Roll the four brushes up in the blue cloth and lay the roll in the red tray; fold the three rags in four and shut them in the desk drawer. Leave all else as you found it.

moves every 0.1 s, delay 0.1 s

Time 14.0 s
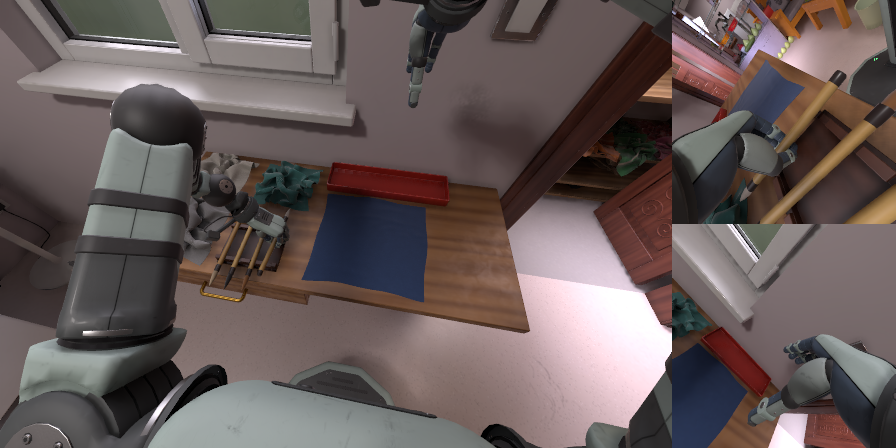C555 R527548347500600501517499598081t513490603i518589604m503590605r489590602e555511265 L459649336500600500401500517000t512464602i518458604m503456604r490456602e448547314 E510555

L500483499
L501479499i499507497
L501480499t502492497i500508497m500502499
L501487499
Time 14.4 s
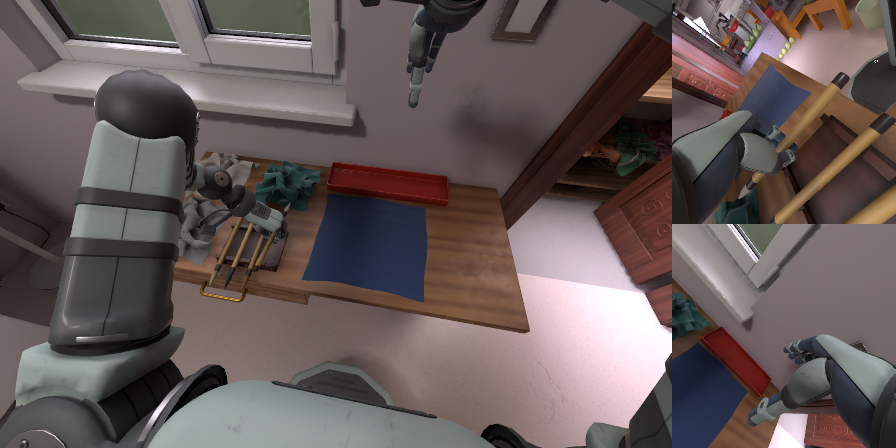C555 R527548347500600501517499598081t513490603i518589604m503590605r489590602e555511265 L459642336500600500401500517000t512464602i517458605m503458604r490456602e449542312 E510555

hold
hold
hold
hold
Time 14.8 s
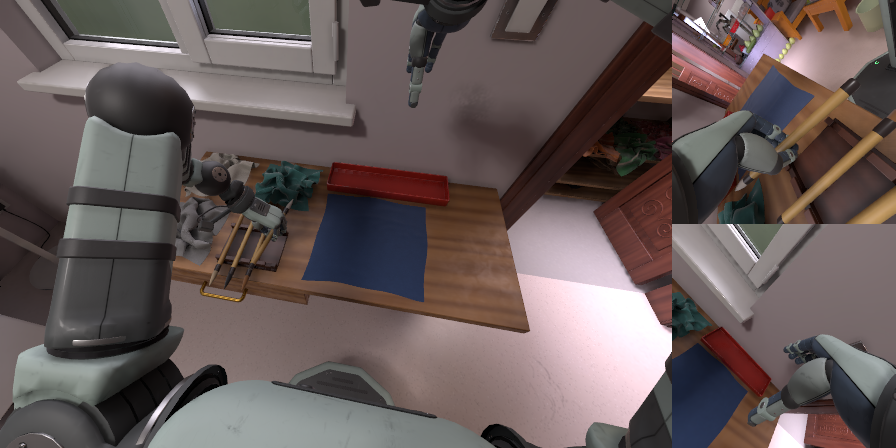C555 R527548347500600501517499598081t513490603i518589604m503590605r489590602e555511265 L459640336500600500401500517000t512464602i519458605m503458604r490456602e449540311 E510555

Le488496498
Le475490494
Le468489492
Le467492492
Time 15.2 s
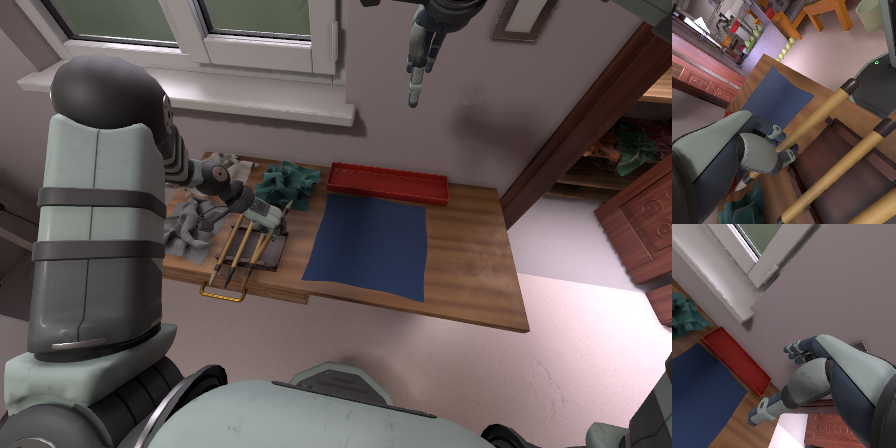C555 R527548347500600501517499598081t513490603i518589604m503590605r489590602e555511265 L459640336500600500402500517000t512464602i519458605m503458604r490456602e444538310 E510555

L500499499e467495492
Le466498491
Le467502491
Li498508497e468505492
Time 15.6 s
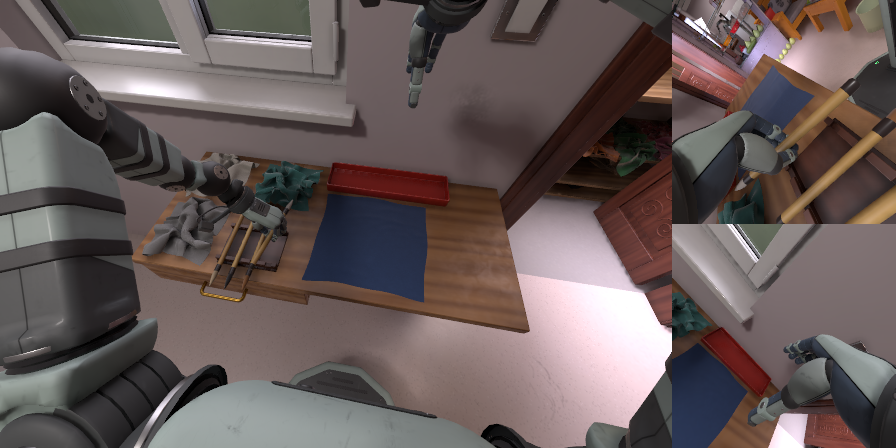C555 R527549347500600501517499598081t513490603i518589604m503590605r489590602e555511265 L459640336500600500402500517000t512464602i519458605m503458604r490456602e430535306 E510555

Le469508492
L500500498t503491497e470511493
Le472514493
L500500499500499501500e474516494
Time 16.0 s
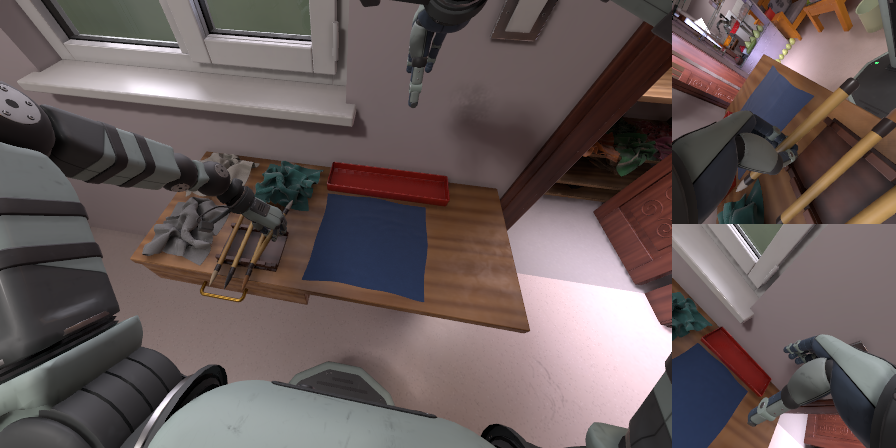C555 R527548347500600501517499598081t513490603i518589604m503590605r489590602e555511265 L459640336501600500402501518000t512464603i518458605m503458604r490456602e416538302 E510555

L502499499e477517495
L510493501500494500500e486510496
L520488503500487500500e496501498
L526485504500483501500e502497500
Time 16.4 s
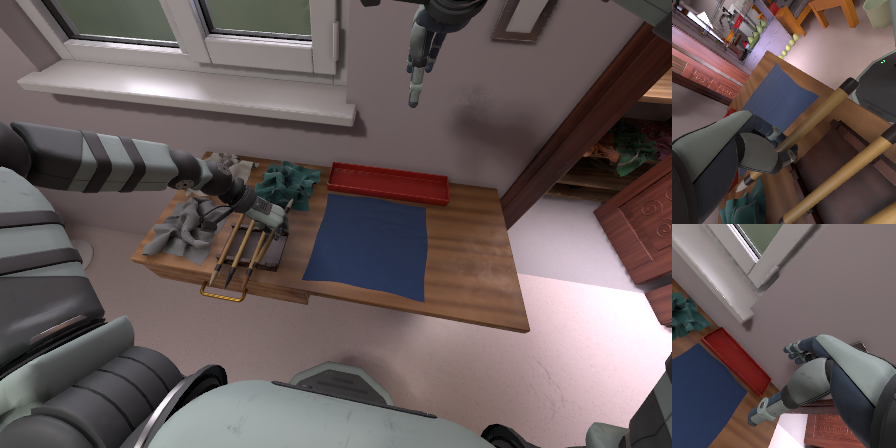C555 R527548347500600501517499598081t513490603i518589604m503590605r489590602e555511265 L462638336500600500401500511000t512464603i518458605m503458604r490456602e407543299 E510555

L527487504500483500500e504496501
L525491504500483500500e507498503
L524495504500483500500
L523498504500483500500
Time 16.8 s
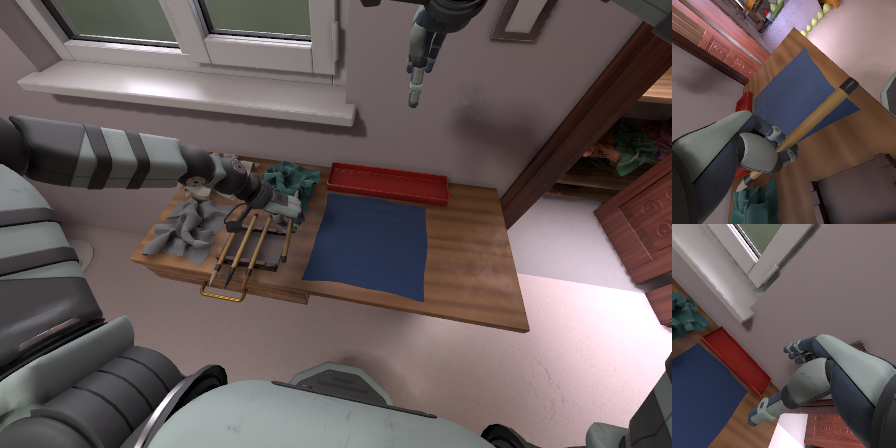C555 R527548347500600501517499598081t513490603i518589604m503590605r489590602e555511265 L471634339500600500401500489000t512464603i518458605m503458604r490456602e407541299 E510555

L524500503500484499500
L524500503500484499500
L523500504501483500500
L522500504501483500500
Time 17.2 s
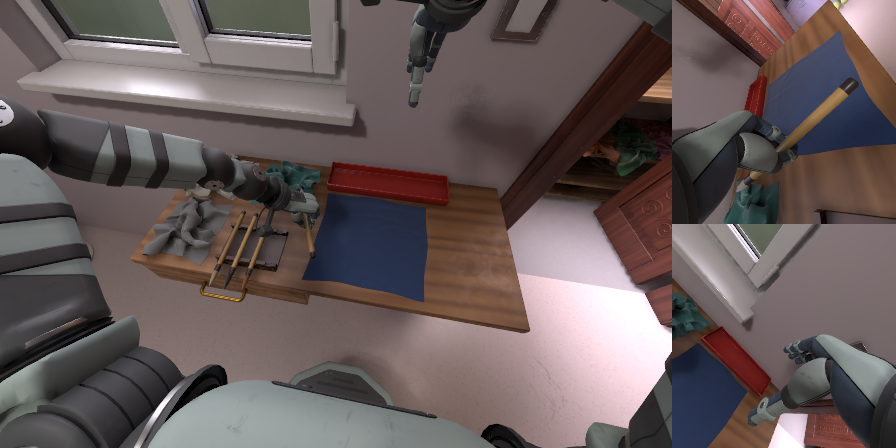C555 R527548347500600501517499598081t513490603i518589604m503590605r489590602e555511265 L482634341500600499407500462000t512464603i518458605m503458604r490456602e413541302 E510555

L523501504500484500500
L523501504500484500500
L522502504501483500500
L522502503501483500500
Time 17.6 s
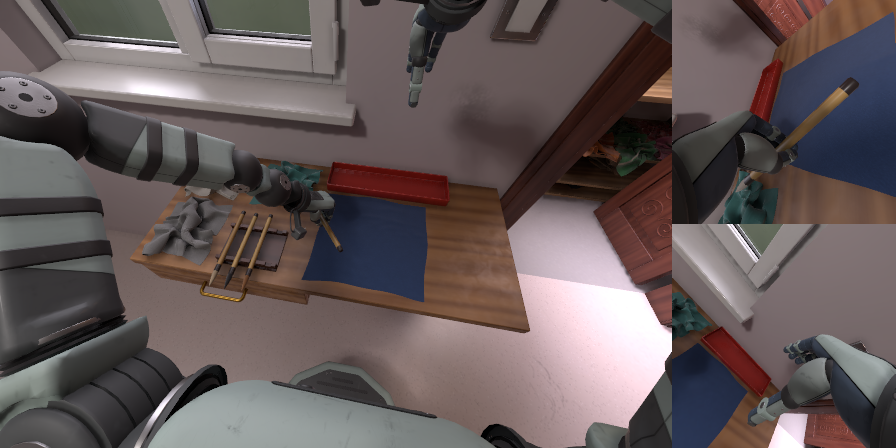C555 R527548347500600501517499598081t513490603i518589604m503590605r489590602e555511265 L491635343500600500420500441000t512464603i518458605m503458604r490456602e422540306 E510555

L522502503500483500500
L521502503500483500500
L521503503500483500500
L521503503500483500500
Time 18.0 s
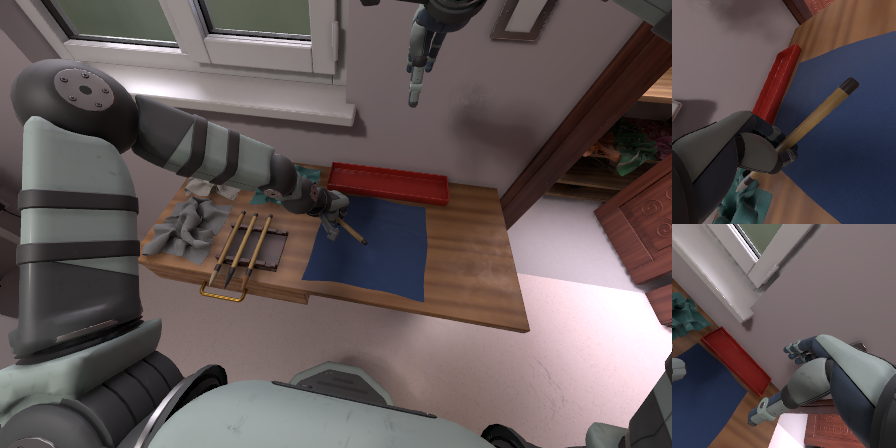C555 R527548347500600501517499598081t513490603i518589604m503590605r489590602e554511265 L500636345500600500437500422000t512464603i518458605m503458604r490456602e434539309 E510555

L521504502500483500500
L521504502501483500500
L521505501501483499500
L521505500500484499500
